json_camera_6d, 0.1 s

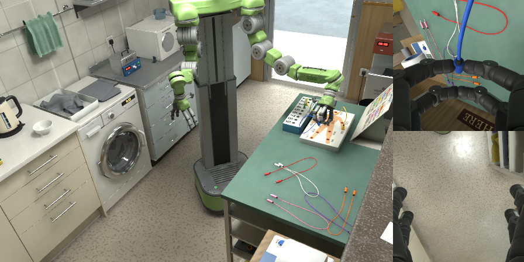R -68 -55 1912, 12 80 60, 70 36 -61, 126, tips 18 -74 147, 18 74 147, -18 74 147, -18 -74 147. L 647 -35 1834, -29 96 -1, 74 23 64, 6, tips 18 11 131, 18 -11 131, -18 -6 129, -18 6 130. Base. Camera 2111, -9 -81 -57
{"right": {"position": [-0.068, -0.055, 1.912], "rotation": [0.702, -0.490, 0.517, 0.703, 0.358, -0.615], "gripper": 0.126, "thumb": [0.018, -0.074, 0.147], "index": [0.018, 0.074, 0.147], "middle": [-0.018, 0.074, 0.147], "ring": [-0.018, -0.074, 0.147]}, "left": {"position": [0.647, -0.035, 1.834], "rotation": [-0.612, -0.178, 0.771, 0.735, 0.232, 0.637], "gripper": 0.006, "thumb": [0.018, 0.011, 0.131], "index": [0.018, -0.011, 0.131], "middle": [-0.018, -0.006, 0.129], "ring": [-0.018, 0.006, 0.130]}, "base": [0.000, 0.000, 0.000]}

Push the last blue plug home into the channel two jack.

{"right": {"position": [-0.068, -0.057, 1.914], "rotation": [0.702, -0.489, 0.518, 0.703, 0.358, -0.615], "gripper": 0.126, "thumb": [0.018, -0.074, 0.147], "index": [0.018, 0.074, 0.147], "middle": [-0.018, 0.074, 0.147], "ring": [-0.018, -0.074, 0.147]}, "left": {"position": [0.668, -0.051, 1.847], "rotation": [-0.709, -0.246, 0.661, 0.631, 0.198, 0.750], "gripper": 0.000, "thumb": [0.018, 0.007, 0.129], "index": [0.018, -0.003, 0.126], "middle": [-0.018, -0.001, 0.126], "ring": [-0.018, 0.000, 0.127]}, "base": [0.000, 0.000, 0.000]}
